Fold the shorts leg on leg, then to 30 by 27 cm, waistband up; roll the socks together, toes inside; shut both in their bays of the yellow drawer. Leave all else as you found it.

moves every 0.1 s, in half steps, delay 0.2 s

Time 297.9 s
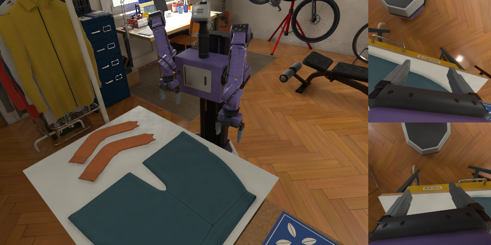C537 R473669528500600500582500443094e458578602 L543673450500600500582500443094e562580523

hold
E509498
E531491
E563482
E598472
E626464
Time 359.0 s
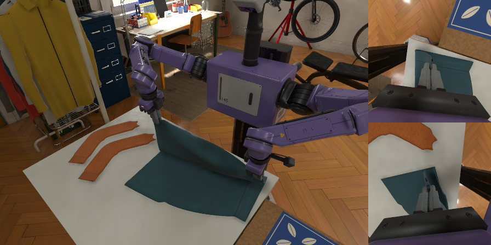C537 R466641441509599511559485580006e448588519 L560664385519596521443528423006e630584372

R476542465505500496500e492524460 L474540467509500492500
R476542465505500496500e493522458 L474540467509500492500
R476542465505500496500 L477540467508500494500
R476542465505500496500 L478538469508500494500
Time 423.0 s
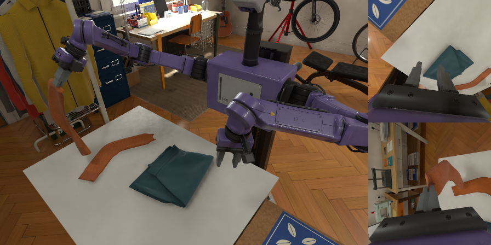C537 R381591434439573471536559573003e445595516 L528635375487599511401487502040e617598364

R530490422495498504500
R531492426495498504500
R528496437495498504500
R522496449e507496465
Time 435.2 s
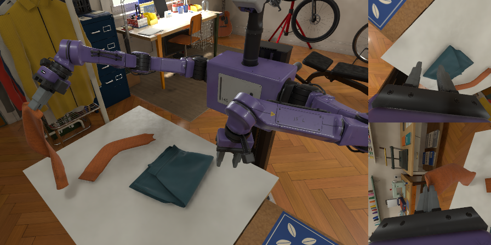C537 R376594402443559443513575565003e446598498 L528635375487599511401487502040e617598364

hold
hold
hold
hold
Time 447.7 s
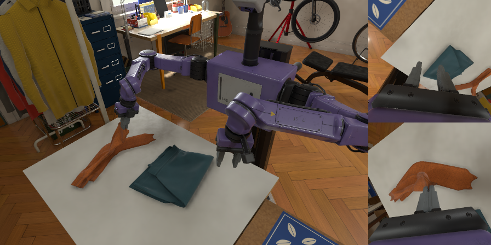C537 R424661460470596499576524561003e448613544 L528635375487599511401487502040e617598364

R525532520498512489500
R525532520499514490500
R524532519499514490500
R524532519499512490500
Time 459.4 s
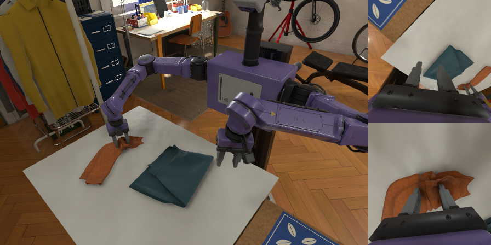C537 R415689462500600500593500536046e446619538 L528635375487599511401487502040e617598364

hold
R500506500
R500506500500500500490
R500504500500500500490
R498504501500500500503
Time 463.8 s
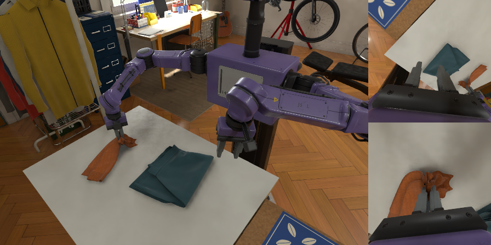C537 R415677462500600500593500537009e446606539 L528622375487599511401487502040e616585364

R500440500e500440500 L500440500e500440500
R500442500e500440500 L503442500e500442500
R500452500e500444500 L500452500e502448499
R500466500e500458500 L500468500e502462499
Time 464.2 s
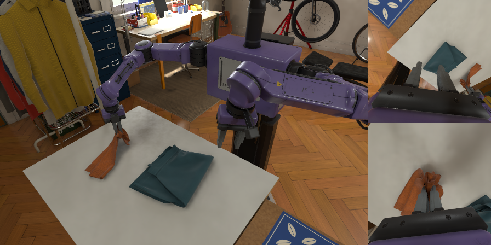C537 R415667462500600500593500536009e446596539 L528612375487599511401487502040e616576364

L500484500
hold
hold
hold
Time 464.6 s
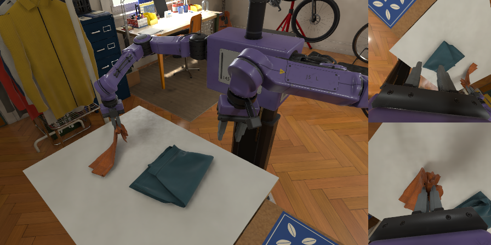C537 R415662462500600500593500536009e446591538 L528607375487599511401487502040e617571364

hold
hold
hold
hold
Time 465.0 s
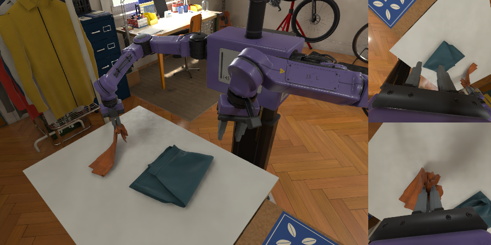C537 R415662462500600500593500536009e446591538 L528607375487599511401487502040e617571364

Re499482498 Le500498500
Re498470494 Le500498500
Re498460491 Le500498500
Re498458489
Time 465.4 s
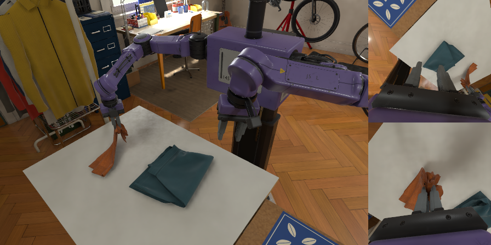C537 R415662462500600500593500536009e446591538 L528607375487599511401487502040e617571364

Re499456490
R500500500e500454487
Re500446482
Re500442476
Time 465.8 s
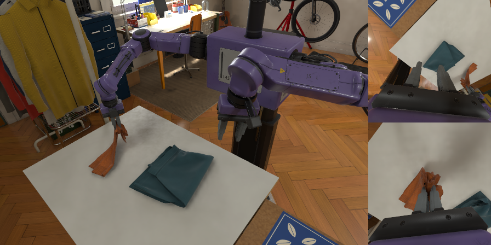C537 R415662462500600500593500537009e445585537 L528607375487599511401487502040e617571364

Re504436473
Re507432471
Re509428461
Re512424453
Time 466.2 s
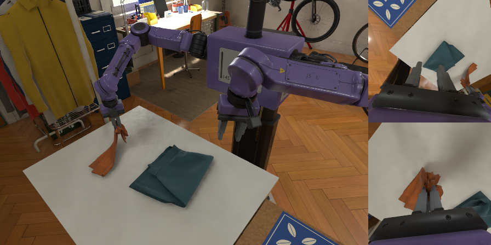C537 R415662462500600500593500537009e446573532 L528607375487599511401487502040e617571364

Re516422444
Re520422438
Re524426432
Re527432427
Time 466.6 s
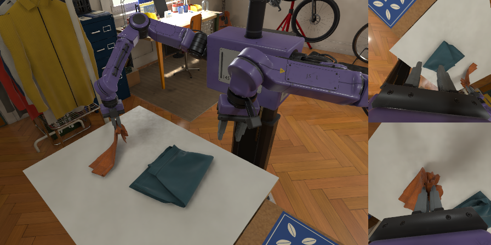C537 R415662462500600500593500537009e448562524 L528607375487599511401487502040e617571364

Re530438424
Re532446423
Re533452425
Re534460423
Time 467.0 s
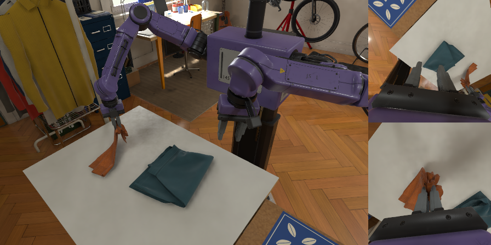C537 R415662462500600500593500537009e451554516 L528607375487599511401487502040e617571364

Re536468425
Re536474425
R501498502e535480430
R500484500500502500500e532478451
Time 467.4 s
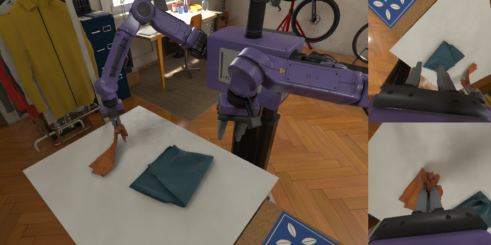C537 R415662462500600500593500536009e456547504 L528607375487599511401487502040e617571364

R500468500500506500500e527476477
R498444501500510500500e528466499
R497424503500514500500e533460511
R498408501500518500500
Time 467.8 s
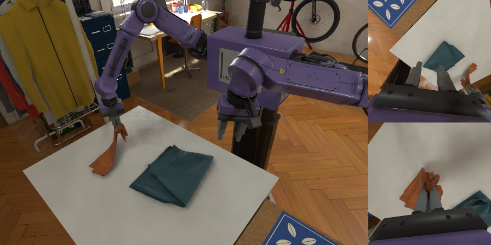C537 R415660462500600500594500535009e461543495 L528607375487599511401487502040e617571364

R498400501499522498500
R498398501502524499500
R498400501500524497500
R497406503502524499500
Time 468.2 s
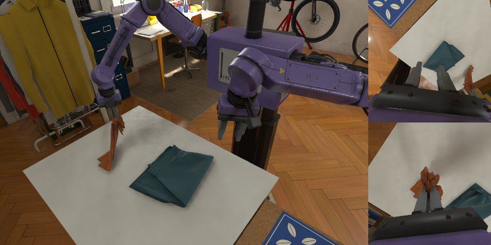C537 R414645462499600499597501525009e469535498 L528607375487599511401487502040e617571364

R497412503502524499500
R497418503500526500500
R497424503500530500500
R500432506499536498500
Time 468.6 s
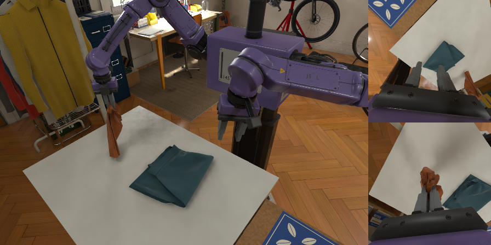C537 R414631462500600500599500513009e475530500 L528607375487599511401487502040e617571364

R499438508499540498500
R501442510500544500500
R500444513502546499500
R502446514502546499500
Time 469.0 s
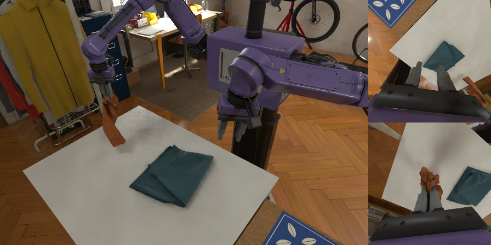C537 R414620463500600499600500494009e479526501 L528607375487599511401487502040e617571364

R504448517502546499500e535486486
R504452520500546500500e537486484
R505454522500546500500
R507456523500546500500
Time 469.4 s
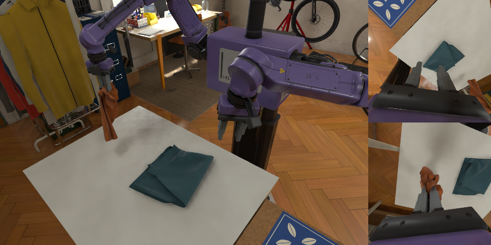C537 R414612465500600500596500473009e483525500 L528607375487599511401487502040e617571364

R508456525500546500500
R508458525500546500500
R509458526500546500500
R511460525500546500500
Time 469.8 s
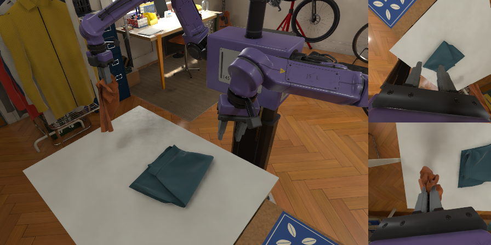C537 R415605469500600500587500450009e488523498 L528607375487599511401487502040e617571364

R511462525500548500500
R511462525502548499500
R511462525502546499500e530496482
R511462525502546499500e532498473
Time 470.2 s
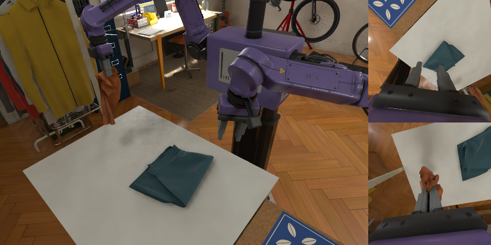C537 R416598473500600500569500428009e494521498 L528607375487599511401487502040e617571364

R511460522500546500500e532498473
R511460522500546500500e528498481
R513460521500546500500e525498489
R513460521500546500500e522498492
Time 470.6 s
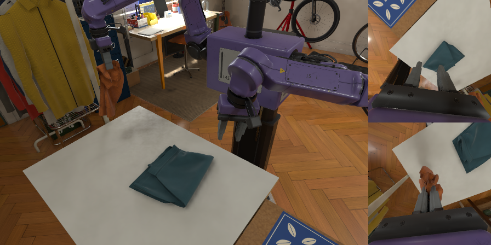C537 R418592477500600500549500413009e499520495 L528607375487599511401487502040e617571364

R511462519500546500500
R511462519500546500500
R511462519500546500500
R511462519500546500500
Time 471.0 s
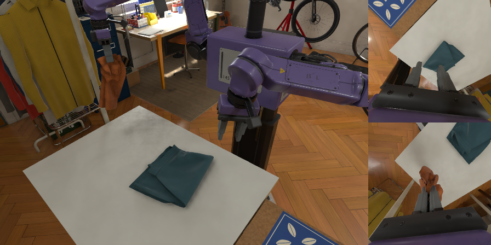C537 R420586480500600500526500404009e503520493 L528607375487599511401487502040e617571364

R513462521500546500500
R513464521499548498500
R513464521499548498500
R513464521500546500500
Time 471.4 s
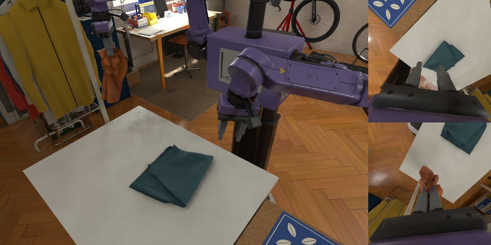C537 R422580483500600500502500400009e506519493 L528607375487599511401487502040e617571364

R511464519502546499500
R513464521502546499500
R514466520500546500500
R514466520500546500500
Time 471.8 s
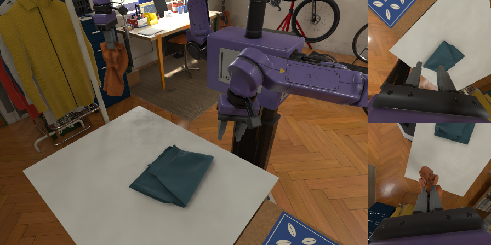C537 R423575486500600500480500402009e507519493 L528607375487599511401487502040e617571364

R514468520500546500500
R514468520500544500500
R511470519500542500500e509502492
R510474515500536500500
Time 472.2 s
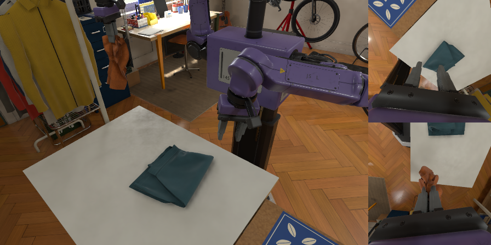C537 R426569489500600500454500411008e510519493 L528607375487599511401487502040e617571364

R508480512502530499500
hold
R502494506
R500498503500506500500
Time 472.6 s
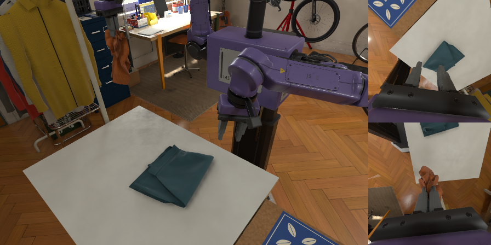C537 R427566491500600500439500421008e511519492 L528607375487599511401487502040e617571364

hold
hold
hold
hold
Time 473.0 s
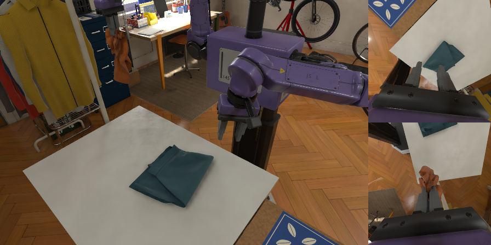C537 R428565492500600500436500424008e511519492 L528607375487599511401487502040e617571364

hold
hold
hold
hold
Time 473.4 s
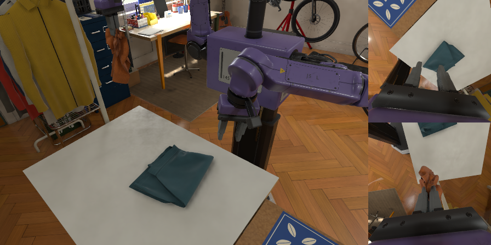C537 R428565492500600500435500424008e511519492 L528607375487599511401487502040e617571364

hold
hold
hold
hold
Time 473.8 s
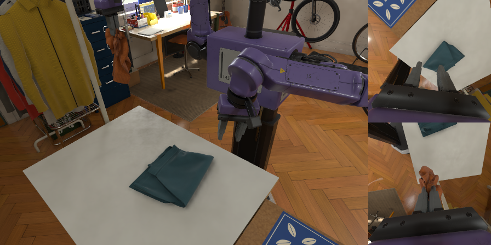C537 R427565492500600500435500424008e511519492 L528607375487599511401487502040e617571364

hold
hold
L497500500
L487500503498502504500
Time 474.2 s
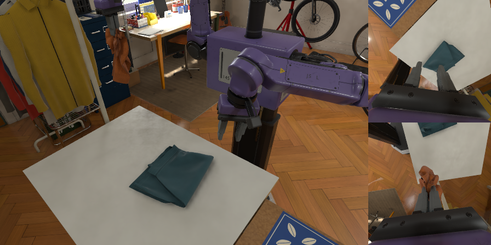C537 R427565492500600500435500424008e511519492 L528607375487599511401487502040e617571364

L468502506497506508500
L441502511493512516500e472498498
L412504514490518525500e456496498
L383502523485524534500e445492500
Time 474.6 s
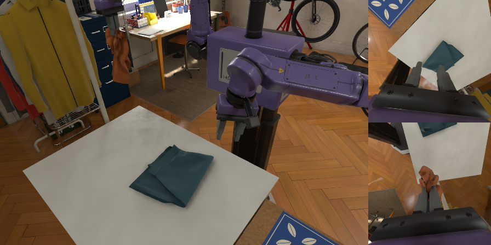C537 R428565492500600500435500424008e511519492 L525607375485598511401485504040e614571364

L356498531480532544500e432496500
L331490545475542553500e419498504
R501500502 L312480561470552563500e410500509
L298468581463560571500e404502514
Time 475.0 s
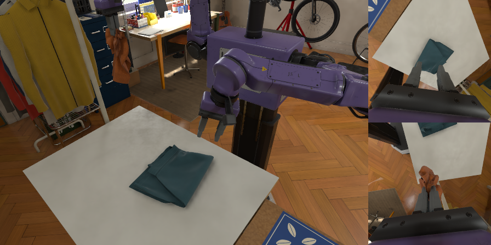C537 R428565492500600500435500424008e511519492 L510608378472596507405471515040e607570364

L293454603458568580500e396506520
L295440630452574586500e396508526
L310428657449580591500e398510532
L333418683446584594500e396516539
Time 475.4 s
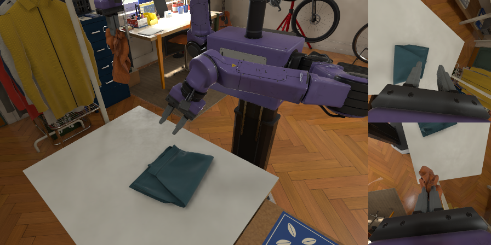C537 R428565492500600500435500424008e511519492 L476603391439579505434446553040e588570367

L362412702447586595500e403516543
L395410716449584594500
L430414720452580591500
L463422716457574585500
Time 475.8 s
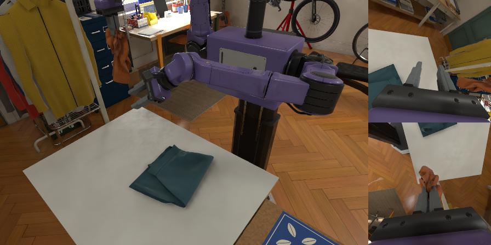C537 R428565492500600500435500424008e511520492 L450591419414546521493448585040e572572374

L490434701463566579500
L508446675469558569500
L520458646476548558500
L523470610482536544500
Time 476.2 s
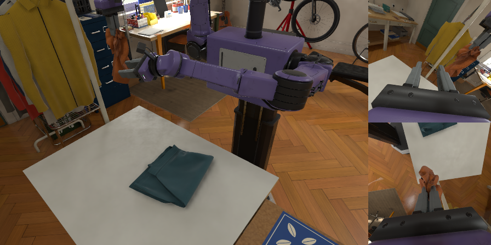C537 R428565492500600500435500424008e511520492 L443581448413518545540474588040e563573380

L518482574489526530500
L511490541
hold
hold
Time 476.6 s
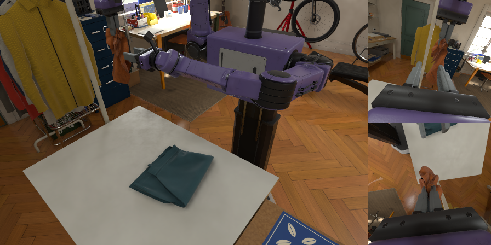C537 R428565492500600500435500424008e511520492 L446575468423501564564499577040e556575385

hold
hold
E494497
E472489
E439477
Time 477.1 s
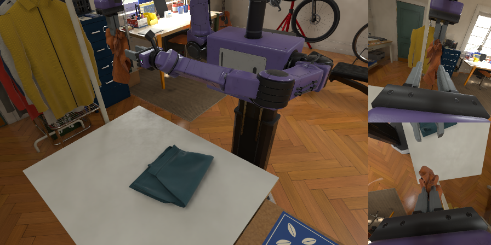C537 R428565492500600500435500424008e511520492 L446575470424500565565500576040e556575385

E405464
E380455
E371451
L502500501 E380455
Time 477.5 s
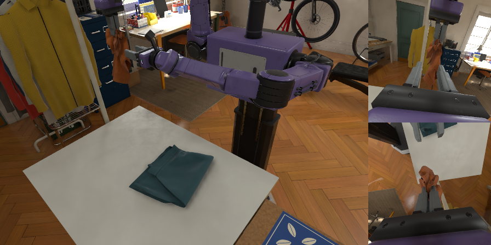C537 R428565492500600500435500424008e511520492 L446575470424500565565500576040e556575385

E406465
E443479
hold
hold
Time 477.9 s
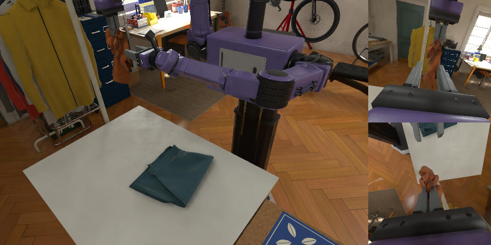C537 R428565492500600500435500424008e511520492 L446575470424500565565500576040e556576385

hold
hold
hold
hold
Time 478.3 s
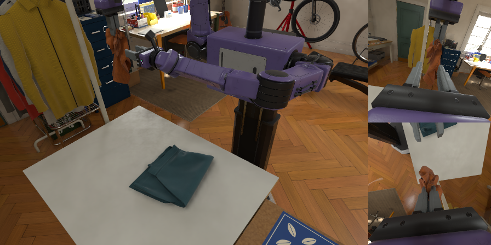C537 R428565492500600500435500424008e511520492 L446575470424500565565500576040e556576385

L498500496
L483506477502494502500
L452520433502484504500
L416548370504470504500
L390586314504456504500
L390624286502450500500
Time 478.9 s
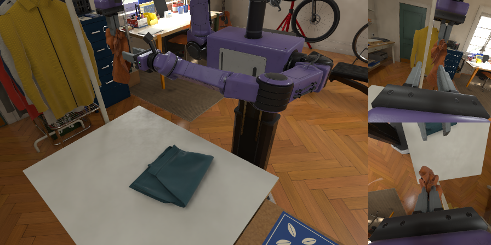C537 R428565492500600500435500424008e511520492 L442576465421499562562500579040e556578385

L409640298498452496500
L440620346496464494500
L470576408
L489536459
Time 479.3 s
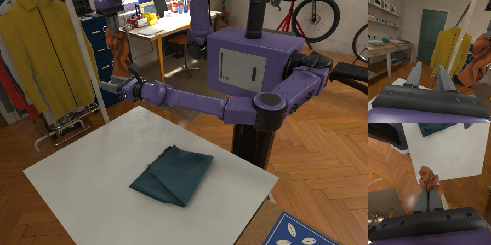C537 R428565492500600500435500424008e511520492 L425596431408499539539500592040e556596385

hold
hold
L500500498500498500500
hold
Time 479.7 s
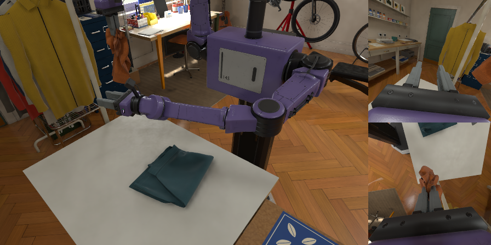C537 R428565492500600500435500424008e511520492 L423600426406500535535500594040e556598385

hold
hold
R493500488500500500500
R484502473500496500500
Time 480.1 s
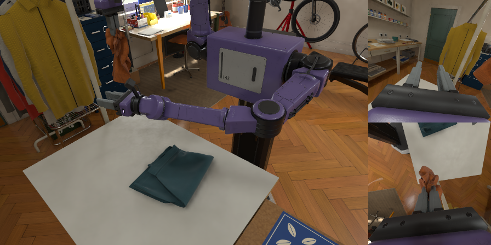C537 R428565492500600500435500424008e511520492 L423600426406500535535500594040e556599385

R471506454500494500500
R460508439500490500500
R455508427498488500500
R455508421498488500500
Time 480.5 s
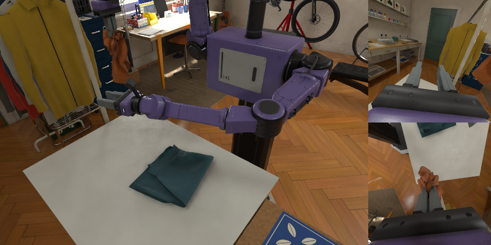C537 R424565487500600500438500422008e507520491 L423600426406500535535500594040e556599385

R457510419498488502500
R461510421500486502500
R467510424500486502500e458520473
R471510426500486500500e460520473
